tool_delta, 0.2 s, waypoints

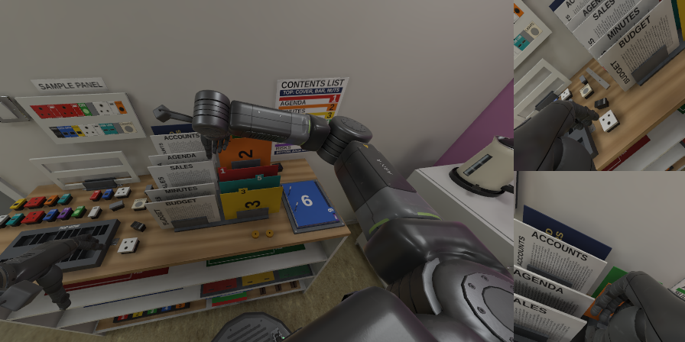R -145 323 443, -20 98 8, -4 -9 99, 13, tips 15 33 125, 21 61 125, 4 61 126, -12 61 122, -27 63 109. L -392 437 135, 0 100 0, 8 0 -100, 96, tips 15 12 123, 21 -106 124, 4 -106 125, -13 -107 122, -28 -104 102. Base. Camera 580, 1 67 74, 100 -1 0

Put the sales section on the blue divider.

R560501510488488482499t500500499i500500500m500500500r500500500l500500500 L500500501500500500500 B500500500
